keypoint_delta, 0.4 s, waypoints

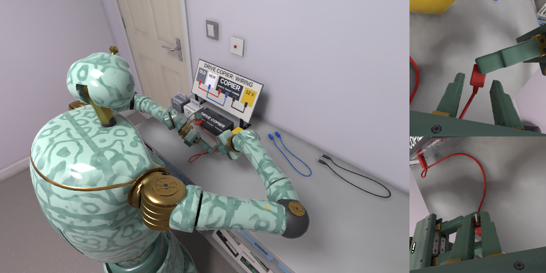R 21 685 652, -48 71 53, 49 71 -51, 10. L -11 693 651, 75 54 -37, 3 -60 -80, 36. Base. Camera 779, -4 68 73, 100 5 0

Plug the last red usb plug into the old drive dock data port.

R500500500505507495495493505 L502502499499521528501478471 B500500500
